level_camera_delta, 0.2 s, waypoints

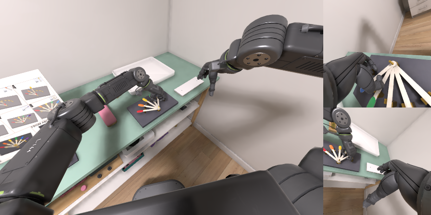R 166 262 328, 0 100 0, -18 0 98, 81, tips 13 -10 103, 18 89 104, 3 90 105, -11 90 102, -24 88 86. L -21 470 435, -1 100 1, -100 -1 -7, 6, tips 15 -26 91, 15 -53 91, 6 -37 62, -9 -34 54, -19 -33 48. Base. Camera 1336, 0 77 64, 100 0 0

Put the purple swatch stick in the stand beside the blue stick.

R500500500 L483469487500497500500t500500500i500500500m500500500r500500501l501500501 B500500500
